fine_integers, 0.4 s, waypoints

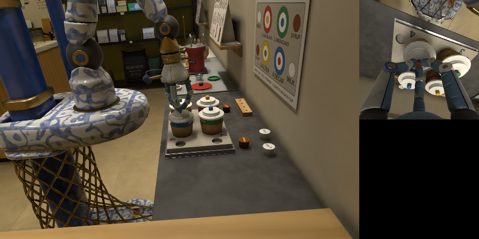R 349 -40 138, 6 -4 -100, 21 98 -2, 9, tips 0 -13 146, 11 6 146, -11 6 146. Base. Camera 369 -808 453, -3 90 -43, 100 -1 -9
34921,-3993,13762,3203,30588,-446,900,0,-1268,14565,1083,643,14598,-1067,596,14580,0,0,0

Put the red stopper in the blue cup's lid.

34867,-4014,13073,3209,30583,-443,0,0,-297,14145,-131,-105,13827,169,-77,13848,4,13,1
